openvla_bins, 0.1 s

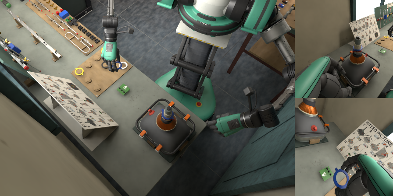R -160 -173 1186, 11 47 88, -22 87 -44, 48, tips 15 14 124, 24 77 125, 6 77 125, -10 40 64, -21 39 58. L 275 91 943, -20 1 98, 89 -41 19, 21, tips 15 -21 125, 15 -72 125, 6 -43 74, -10 -40 66, -21 -39 60. Base. Camera 1152, 0 -44 -90

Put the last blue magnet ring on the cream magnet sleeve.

139 136 114 127 128 128 116 128 128 128 128 128 128 128 128 128 128 128 128 128 128 128 128 128 128 128 128 128 57 128 128 128 128 128 128 128 128 128 128 128 128 128 128 128 128 128 128
